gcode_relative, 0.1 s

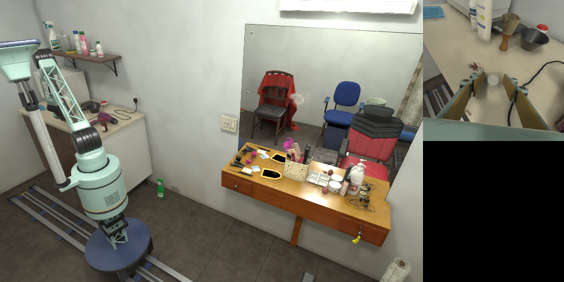R 960 -196 935, 60 -41 -68, -56 -83 0, 63. Base. Camera -1443 429 1957, 59 -62 -51, -72 -69 -1

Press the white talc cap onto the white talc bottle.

G91 G1 X0.0 Y0.0 Z0.0 A0.0 B0.0 C0.0 S22.5
